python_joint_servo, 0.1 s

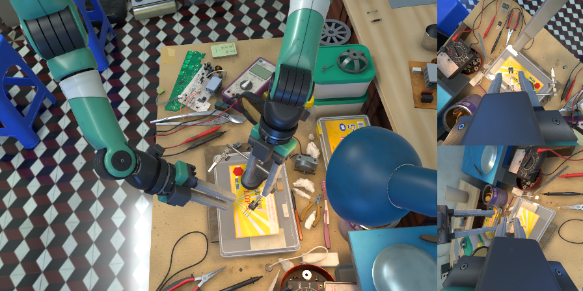R joints -19 -7 58 67 -48 -40, 174 37 219, 10 76 -65, 26 -65 -72, 16. L joints -22 -28 94 11 -47 -30, 143 106 216, 25 -25 -93, -71 -71 0, 36. Torso joints 468. Base. Camera 514 39 962, -54 -1 -84, 9 99 -6
right.servo_j([-0.335, -0.122, 1.020, 1.164, -0.837, -0.691])
right.gripper.move(0.016)
left.servo_j([-0.377, -0.489, 1.636, 0.194, -0.822, -0.519])
left.gripper.move(0.036)
torso.move(0.468)
base.move(0.000, 0.000, 0.000)

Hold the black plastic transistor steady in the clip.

right.servo_j([-0.336, -0.128, 1.038, 1.155, -0.840, -0.677])
left.servo_j([-0.377, -0.492, 1.646, 0.193, -0.828, -0.518])
torso.move(0.443)
